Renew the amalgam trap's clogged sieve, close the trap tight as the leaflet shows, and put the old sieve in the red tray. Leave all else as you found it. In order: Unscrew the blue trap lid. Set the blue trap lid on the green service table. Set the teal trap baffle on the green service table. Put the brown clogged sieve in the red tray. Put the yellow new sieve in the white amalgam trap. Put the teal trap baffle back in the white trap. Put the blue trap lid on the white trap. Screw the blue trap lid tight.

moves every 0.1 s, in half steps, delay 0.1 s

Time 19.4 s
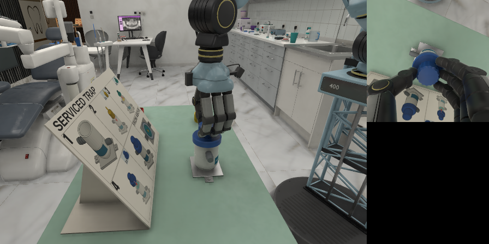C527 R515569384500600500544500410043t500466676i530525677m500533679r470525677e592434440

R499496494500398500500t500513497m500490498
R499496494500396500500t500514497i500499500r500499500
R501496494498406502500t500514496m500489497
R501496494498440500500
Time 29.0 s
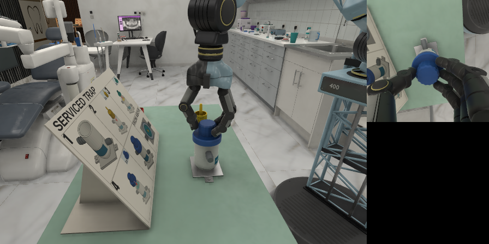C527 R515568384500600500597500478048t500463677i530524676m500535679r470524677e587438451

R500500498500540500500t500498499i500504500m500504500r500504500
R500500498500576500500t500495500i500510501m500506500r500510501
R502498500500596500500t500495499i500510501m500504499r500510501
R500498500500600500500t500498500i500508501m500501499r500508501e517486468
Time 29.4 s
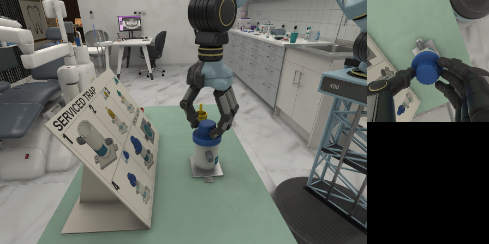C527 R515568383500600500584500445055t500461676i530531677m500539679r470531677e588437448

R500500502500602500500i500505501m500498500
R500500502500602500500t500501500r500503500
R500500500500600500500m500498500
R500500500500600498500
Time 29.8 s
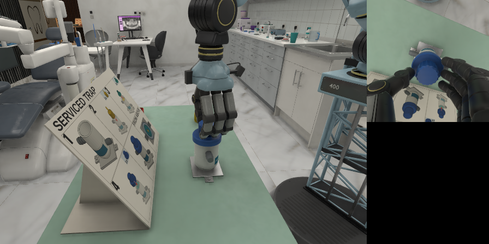C527 R515568384500600500518500402056t500459676i530537678m500538678r470537678e593433438

R498500500500602498500
R500498500502602500500
R502500498502600500500
R502500500500600500500
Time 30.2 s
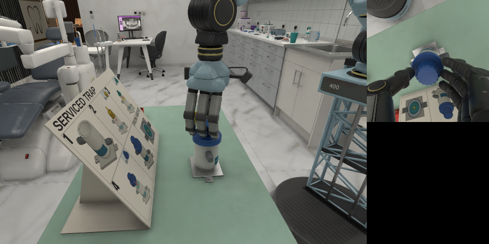C527 R515568383500600500455500410055t500459676i530537678m500538678r470538678e595432432

R500500502500602500500
R500500500500602500500
R500500498500600500500
R500500500502600500500
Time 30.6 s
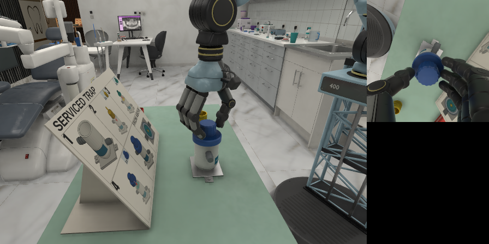C527 R515568383500600500407500463055t500459676i530537678m500538678r470538678e599431424

R500498502502602500500
R500500500500602500500
R500500500500600500500
R500500500500600500500
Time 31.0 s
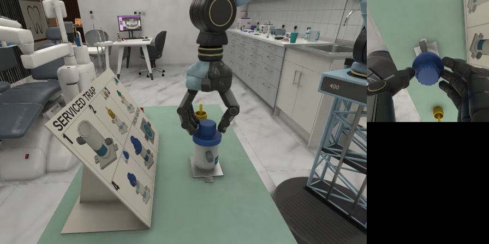C527 R515568383500600500406500534055t500459676i530537678m500538678r470538678e602431416

R500500498502600500500
R500502500502602500500
R500500500500602500500e513504468
R500500500500602500500
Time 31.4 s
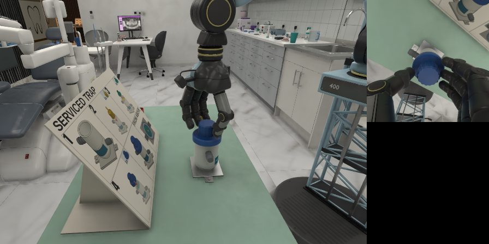C527 R515568383500600500452500588055t500459676i530537678m500538678r470538678e605432408

R500500500500600500500
R500502500502600500500
R500500500502600500500
R500498500502602500500
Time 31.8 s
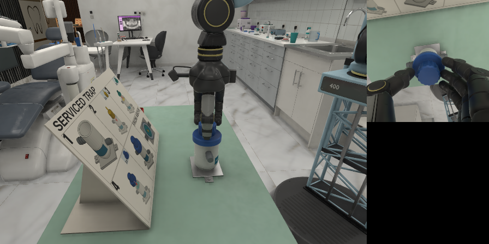C527 R515568383500600500522500598055t500459676i530537678m500538678r470538678e608434401

R500500500502602500500
R500500500500592502500
R500500500500556502500
R500500502500520500500
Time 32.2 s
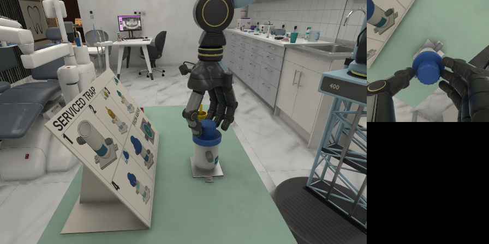C527 R515568383500600500580501561055t500459676i530537678m500538678r470538678e611436392

hold
hold
Rt500502500i500498500m500498500r500498500
R502500500500498500500t500506500i500495500m500495500r500495500
Rt500509500r500492500
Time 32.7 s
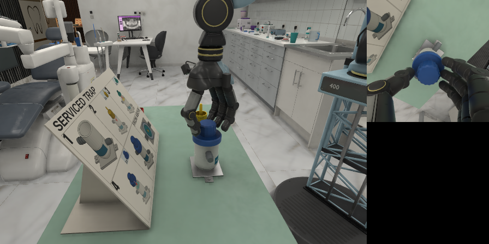C527 R515568383500600500580500560054t500460676i530537678m500537678r470537678e611437391

Rt500505500i500495500m500495500r500495500
Rt500505500i500495500m500499500r500496500
Rt500504499i500499500m500498500r500499500
Rt500513497i500495499m500493499r500495499
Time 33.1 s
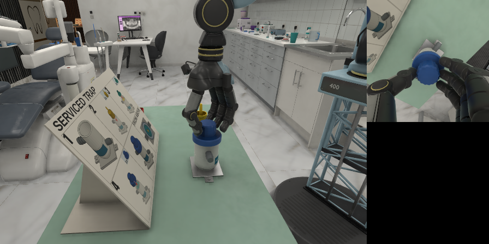C527 R515568383500600500580500561046t500465676i530531678m500534678r470531678e611437391

R500500500500494500500t500522493i500491498m500488497r500491498
R500500502500460500500t500524492i500490497m500486496r500490497
R502498502500424500500t500522493i500492498m500485496r500492498
R503498505500404500500t500518494i500497499
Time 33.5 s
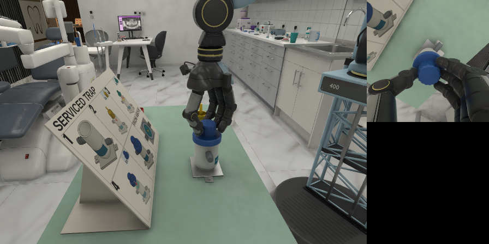C527 R515568382500600500573500568043t500469675i530523676m500535678r470523676e611436392

R503498505500398500500t500515496i500500501m500487498r500500501
R501498504500396500500t500513497i500502501m500488498r500503501
R501498504500396500500t500511497i500502501m500489498
R499498506498398500500t500509498i500503501m500489498r500503501
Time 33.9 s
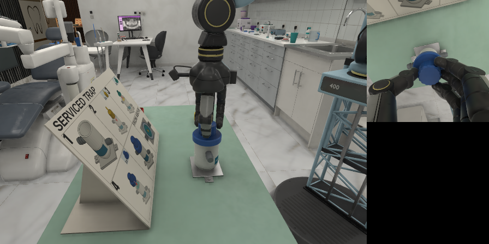C527 R515568382500600500512499599043t500469676i530522676m500535678r470521676e608434400

R497498506498398500500t500508498m500490498r500503501
R497498504498398500500t500507498i500503500m500491498r500503501
R497498504498396500500t500507498i500502500m500490498
R496498501498396500500i500502500
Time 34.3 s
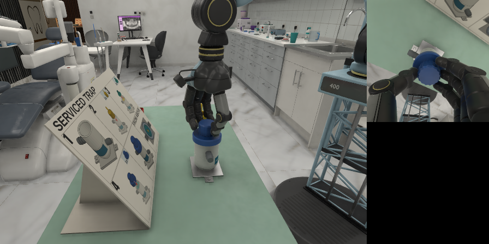C527 R515568383500600500443500582043t500468676i530524677m500535678r470524677e605432408

R496498501500398500500t500508498i500501500
R496498501500398500500t500511497i500499500m500490498r500499500
R496498499498396500500t500512497m500489498
R496498499498396500500i500498500
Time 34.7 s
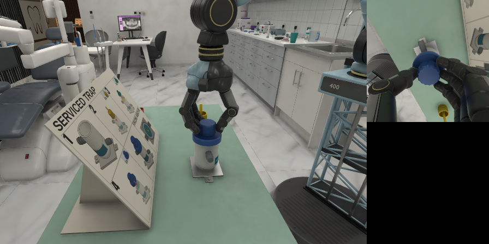C527 R515568384500600501403500524043t500467676i530526677m500534678r470525677e602431416

R496498499498398500500
R498498498498398500500m500490498
R498496498498396500500t500511497
R498496498498396502500i500501500
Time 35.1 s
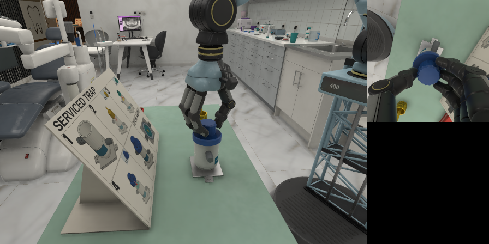C527 R515568384500600500411501454043t500468676i530524677m500534678r470524677e599431424

R499498496500396502500t500510497m500490498
R499496496500396500500t500509498r500501500
R501496496500396500500
R501496496498398500500
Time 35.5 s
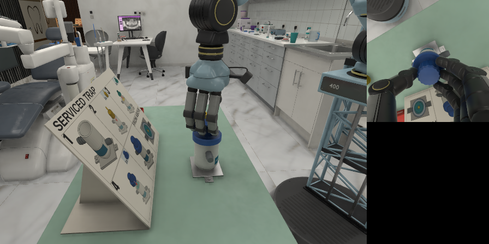C527 R515568384500600501474500403043t500467676i530525677m500534678r470524677e595432434

R500494498498398500500t500510497
R503494496500396500500e481512546
R502494498500396500500
R502492498500396500500
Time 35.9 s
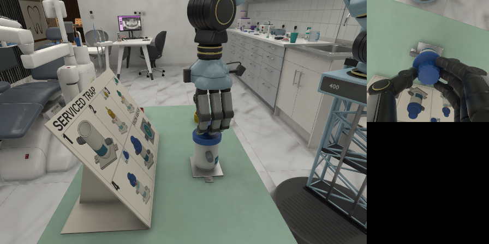C527 R515568384500600500536500407044t500467676i530525677m500534679r470525677e592434440

R502492498500398500500t500511497r500499500
R504492499500398500500
R504490501498406500500
R500496500498442500500i500499500m500489498
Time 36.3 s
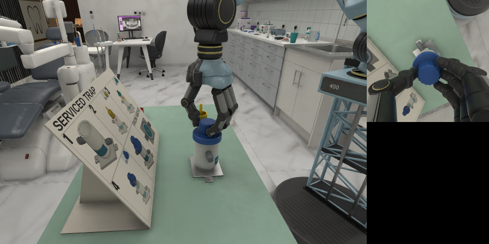C527 R515567384500600501593500462043t500469676i530525677m500535679r470524677e588437450

R498500500500478500500
R500500498
Rt500507498i500501500
Rm500489497r500501500
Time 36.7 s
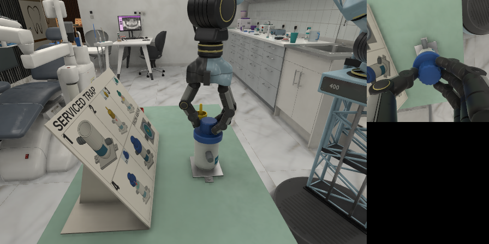C527 R515566384500600500598500479043t500469676i530524677m500536679r470524677e587438452

Rt500506499
R500486500
R500464500m500487497
R496444489t500507498
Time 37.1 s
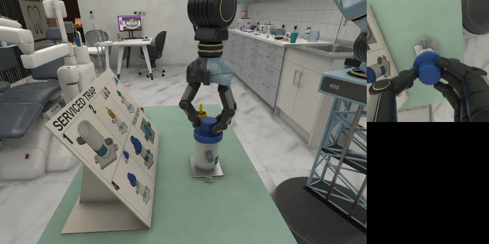C527 R515566384500600500598500479044t500469676i530525677m500536679r470525677e587438452

R490434470t500508498r500499500
R482446443
R476466416
R471490398
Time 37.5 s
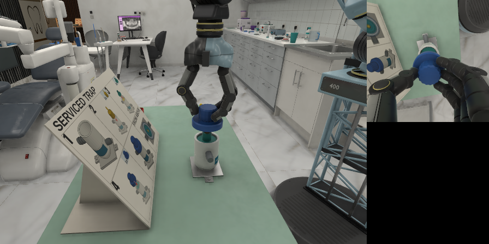C527 R513554378500600500598500479043t500469676i530525677m500535679r470525677e590436449

R468506394
R470530404
R474554415
R482580435
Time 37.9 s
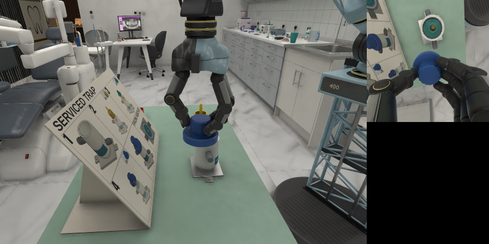C527 R507554358501600501598499479043t500469676i530525677m500535679r470524677e581445436

R487596453
R492604471
R494608483
R499602492
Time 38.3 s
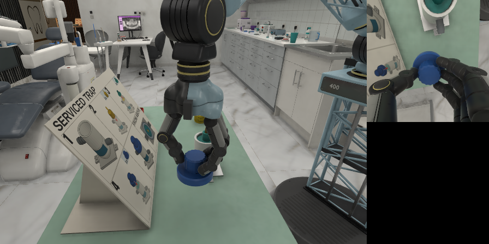C527 R504573347501600501598499479043t500469676i530525677m500535679r470524677e573458426

R500588498t500507498r500501500
R502564502
R502542502e487520504
R500520500
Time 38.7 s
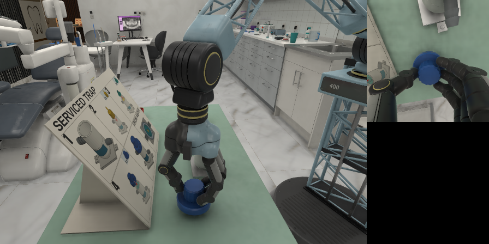C527 R503591346501600501598500479043t500469676i530525677m500535679r470525677e568466423

hold
R500500500
Rt500508498r500499500
Ri500499500m500488498
Rt500504499m500494499
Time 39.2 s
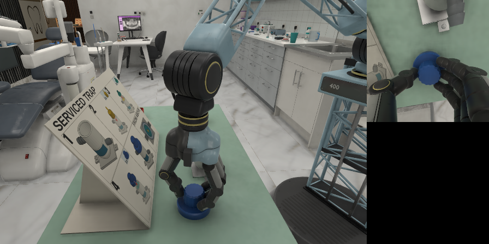C527 R503593346500600500598500479044t500469676i530525677m500536679r470524677e567468423

R500500500500498500500t500499500i500501500m500499500r500501500
Rm500501500
Rt500499500i500502500r500502500
Rt500499500i500502500m500501500r500502500
Rt500498500i500502500m500501500r500503500
R500482500t500494500i500506500m500505500r500507500
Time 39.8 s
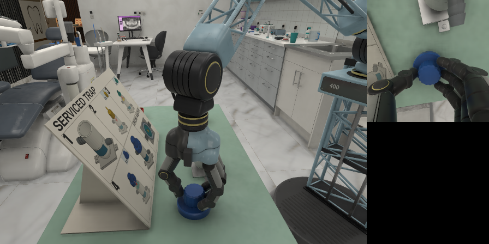C527 R503593346500600500598500480047t500467676i530527677m500537679r470526677e567468423

R500454502500502500500t500493500i500509501m500506500r500510501
R503424509t500495500i500509501m500504500
R507408521m500501500r500506501
R512410542498500498500m500498499
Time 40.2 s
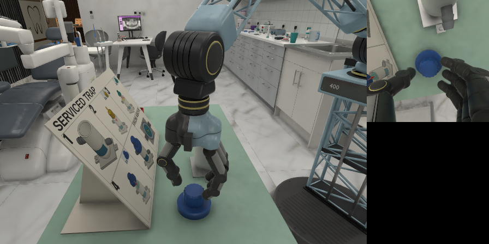C527 R504580347500600500598500479058t500461676i530536678m500542679r470536678e571460427

R518426567m500497499
R523446586m500497500
R528460595501500496500m500497500
R529470600
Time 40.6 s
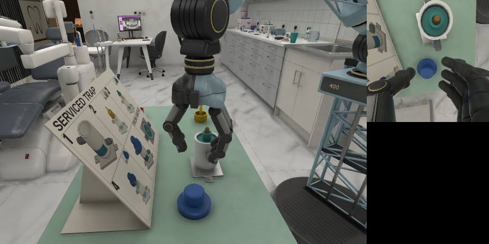C527 R508569361500600499598499479055t500461676i530537678m500539678r470537678e577450436

R529476602501500496500
R527480591
R523482572501500496500
R513490545
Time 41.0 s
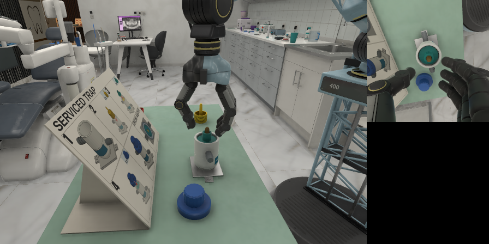C527 R514564380502600499598498479054t500461676i530537678m500538678r470537678e585440449

R505496519
hold
hold
R500502500t500501500r500499500
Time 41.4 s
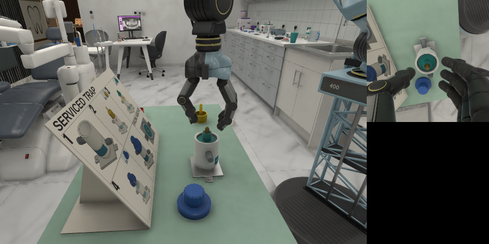C527 R515563384503600499598497479054t500461676i530537678m500538678r470537678e587438453

R500514502t500504500i500496500m500496500r500496500
R500528500t500508500i500493500m500493500r500493500
R500536500t500510500i500490500m500490500r500490500
R500536500t500505500i500495500m500490500r500495500
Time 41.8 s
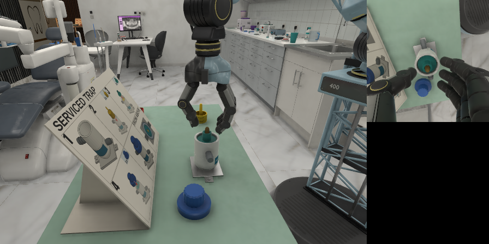C527 R515567384503600500598497479045t500465676i530533678m500533678r470533678e586439452

R502526500t500505500i500495500m500495500r500495500
R500518500t500501500i500499500m500501500r500499500
R500512500t500507498i500497499m500499499r500496499
R500510500t500501500i500499500m500498500r500499500
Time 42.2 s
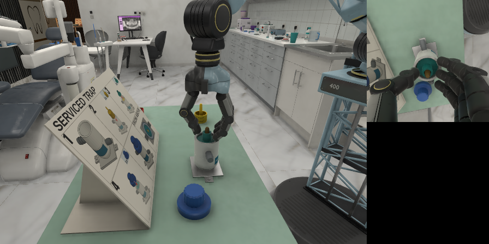C527 R515572384503600500598497479034t500470676i530527678m500528678r470527678e584441452

R500510500t500503499m500498500r500499500
R500510500t500508498i500496499m500496499r500496499
Rt500500501i500499500m500499500r500499500
Rt500501500m500499500r500499500
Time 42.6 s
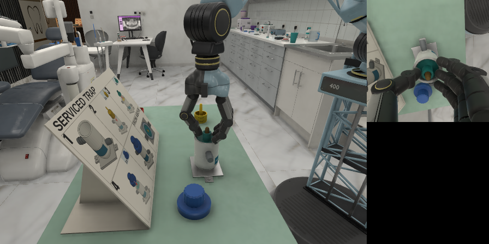C527 R515574384503600500598497479026t500476674i530525677m500525677r470525677e583442452

Rt500496502r500501501
Rt500498501
Rt500500501i500500501r500500501
R500500500t500503501i500497501m500496501r500496501
Rt500503500i500496500r500496500
R500500500t500501500i500499500m500499500r500499500
Rt500504498i500499499m500499499r500499499
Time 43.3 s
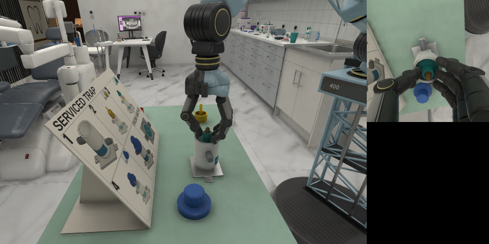C527 R515574384503600499598497479024t500476676i530523678m500523679r470522678e583442452

Rt500507497i500498499m500497498r500498499
Rt500509497i500497499m500496499r500496499
Rt500507498
R500498500m500494498
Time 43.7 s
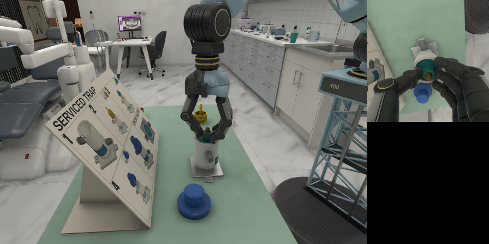C527 R515574384503600500598497479022t500478675i530521677m500524678r470520677e583442452

R502490500i500498500m500493498
R502480500r500499500
R500464500
R500456500t500506499
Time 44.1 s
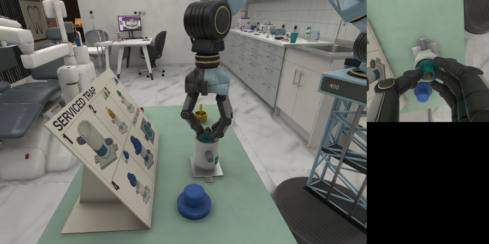C527 R515572384503600500598497479022t500479675i530519677m500524678r470518677e584441452

R500450500i500499500m500492498
R500452500
R500470500t500505499m500493499
Rt500503499i500501500m500494498
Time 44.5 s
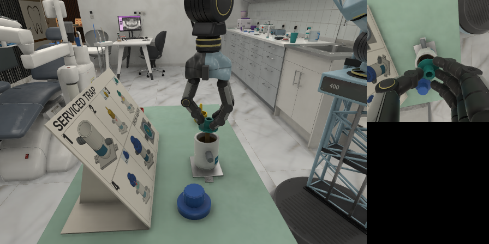C527 R515561384503600499598497479021t500480675i530518677m500524679r470517677e588437453

R500500500t500502499m500494498r500501500
Rt500501500i500502501m500495499
R501498504t500501500i500502501r500502501
R505490523t500501500
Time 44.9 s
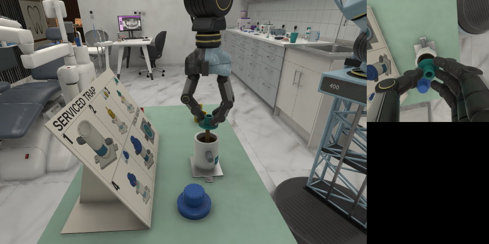C527 R515561384503600500598497479022t500479676i530519677m500524679r470518677e588437453

R511482548
R517482575m500496499
R520492592t500501500i500501500m500497499
R522504598r500501500
